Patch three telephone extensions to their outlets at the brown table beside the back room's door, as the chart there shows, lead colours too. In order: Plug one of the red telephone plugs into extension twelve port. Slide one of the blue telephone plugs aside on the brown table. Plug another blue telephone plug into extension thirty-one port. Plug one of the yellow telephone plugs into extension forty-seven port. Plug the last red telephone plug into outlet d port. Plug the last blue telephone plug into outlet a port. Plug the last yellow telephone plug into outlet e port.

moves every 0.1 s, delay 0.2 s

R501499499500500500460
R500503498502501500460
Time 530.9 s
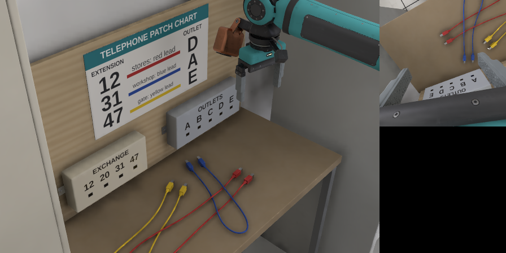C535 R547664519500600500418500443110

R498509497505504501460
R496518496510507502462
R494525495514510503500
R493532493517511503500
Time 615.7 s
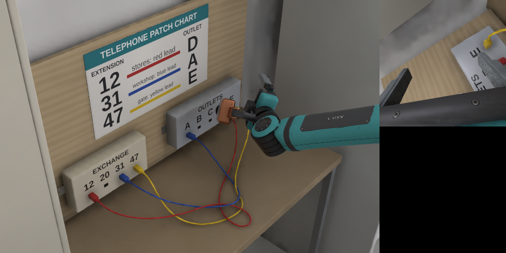C535 R552688562493511599463592487110

R508480486490502513500
R506486488492501510500
R503492493495501506500
hold
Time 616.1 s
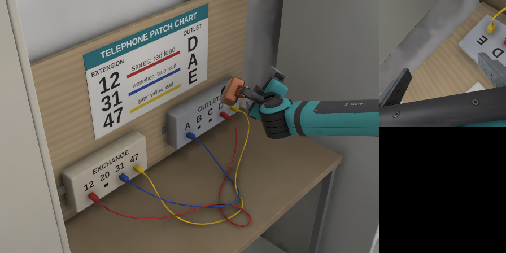C535 R554681557493522597448582478110

hold
R501499499
hold
hold
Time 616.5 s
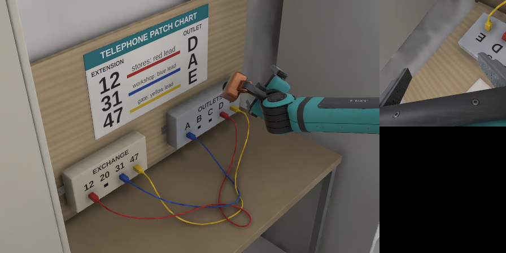C535 R554680556493524597445580476110

hold
hold
hold
hold
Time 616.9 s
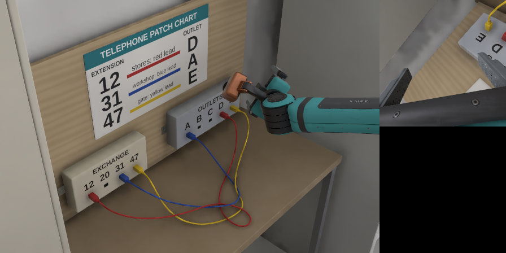C535 R554680556493524597446580476110

hold
hold
hold
hold
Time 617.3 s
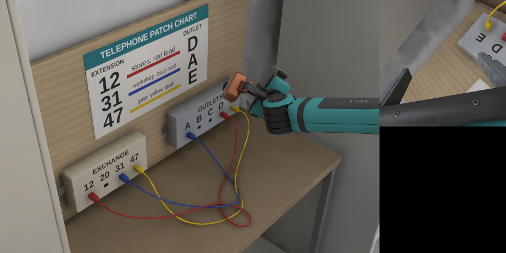C535 R554680556493524597446580476110

done
